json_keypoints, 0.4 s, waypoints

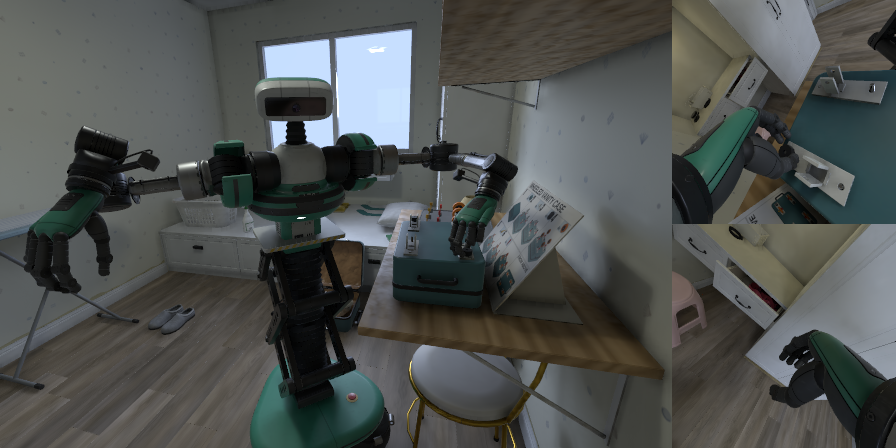R 422 -490 1117, 1 1 -100, 82 -57 0, 42, tips 15 18 125, 21 75 125, 4 76 125, -12 76 122, -28 78 109. L 454 287 1014, 0 -1 -100, -23 97 -1, 27, tips 20 -28 124, 24 -70 125, 7 -69 125, -10 -40 66, -22 -40 59. Base. Camera 1014 -315 1336, -87 39 -30, 42 91 -4
{"right": {"points": [420.8, -490.8, 1236.7, 396.3, -472.2, 1116.6, 447.3, -507.6, 1116.8], "thumb": [15.0, 18.3, 124.5], "index": [21.0, 74.8, 124.8], "middle": [4.1, 75.8, 125.0], "ring": [-12.4, 76.3, 121.8], "little": [-27.6, 77.8, 109.1]}, "left": {"points": [454.5, 288.0, 1134.1, 448.8, 309.8, 1014.0, 459.4, 264.4, 1014.3], "thumb": [20.3, -27.6, 124.3], "index": [23.8, -69.7, 125.4], "middle": [6.6, -68.8, 125.2], "ring": [-9.7, -40.3, 65.6], "little": [-21.6, -39.5, 59.2]}, "base": [0.0, 0.0, 0.000]}

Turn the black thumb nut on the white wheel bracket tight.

{"right": {"points": [421.9, -490.8, 1236.3, 397.3, -472.2, 1116.3, 448.3, -507.6, 1116.4], "thumb": [15.0, 18.7, 123.8], "index": [21.0, 75.0, 124.8], "middle": [4.1, 75.9, 125.0], "ring": [-12.5, 76.5, 121.7], "little": [-27.5, 77.6, 109.1]}, "left": {"points": [458.0, 294.2, 1133.8, 453.1, 314.0, 1013.7, 462.5, 272.8, 1014.0], "thumb": [15.1, -25.2, 124.4], "index": [23.8, -61.7, 125.5], "middle": [6.5, -60.9, 125.2], "ring": [-9.7, -40.3, 66.8], "little": [-21.3, -39.4, 58.6]}, "base": [0.2, 0.1, 0.000]}
